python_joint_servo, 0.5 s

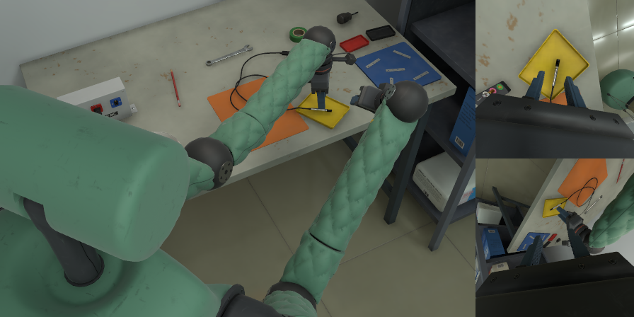R joints 28 -11 10 105 -162 99 173, 866 -156 236, 53 46 -71, -24 89 39, 50. L joints 55 -14 1 38 -3 -90 116, 1028 -6 53, 3 -11 -99, -96 -27 0, 40. Torso joints 802. Camera -128 -294 1224, 57 28 -77, 40 -92 -4
right.servo_j([0.488, -0.192, 0.180, 1.835, -2.829, 1.734, 3.015])
right.gripper.move(0.050)
left.servo_j([0.953, -0.243, 0.014, 0.666, -0.051, -1.572, 2.025])
left.gripper.move(0.040)
torso.move(0.802)

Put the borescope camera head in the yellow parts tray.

right.servo_j([0.488, -0.191, 0.180, 1.834, -2.830, 1.733, 3.014])
left.servo_j([0.885, -0.258, 0.008, 0.934, -0.063, -1.775, 2.016])
